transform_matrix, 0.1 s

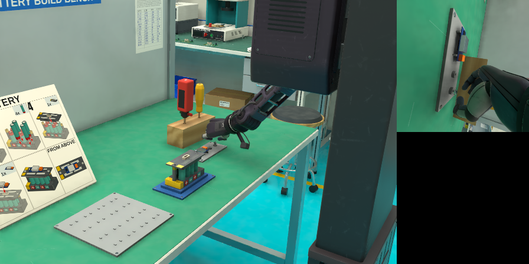R 484 -445 29, 41 -64 -65, 84 54 0, 8, tips 14 25 91, 15 54 92, 6 37 62, -8 34 55, -18 33 50. Base. Camera -261 820 605, 51 -79 -35, -83 -55 3
matrix: -0.347 0.842 0.413 0.484 0.547 0.539 -0.641 -0.445 -0.762 0.003 -0.647 0.029; gripper: 0.008; thumb: 0.014 0.025 0.091; index: 0.015 0.054 0.092; middle: 0.006 0.037 0.062; ring: -0.008 0.034 0.055; little: -0.018 0.033 0.050
base: 0.000 0.000 0.000

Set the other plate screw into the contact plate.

matrix: -0.347 0.843 0.412 0.484 0.547 0.538 -0.641 -0.445 -0.762 0.003 -0.647 0.018; index: 0.015 0.054 0.091; little: -0.018 0.033 0.049
